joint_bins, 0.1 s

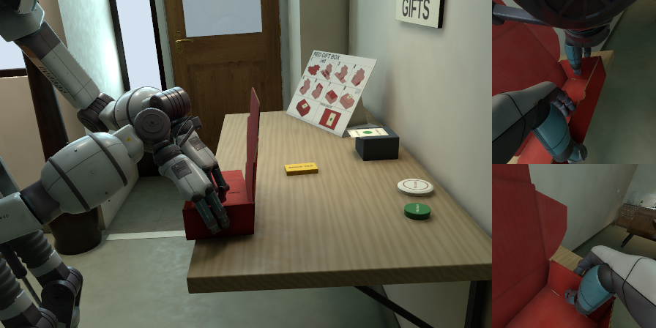R joints 17 13 -32 112 -27 -98 103, 584 -130 44, 36 12 -93, 35 -94 1, 11, tips 29 44 150, 30 79 154, 6 74 152. L joints 26 28 -41 114 26 -74 13, 521 31 27, -9 4 -99, -81 58 10, 78, tips 21 -9 153, 30 -111 154, 6 -105 154. Torso joints 553. Base. Camera 699 -1012 517, -4 93 -36, 100 2 -7

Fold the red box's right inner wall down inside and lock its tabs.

128 128 129 128 129 128 128 0 128 128 128 128 128 128 128 128 128 128 128 128 128 128 128 128 177 128 128 128 128 128 128 128 128 128 128 128 128 128
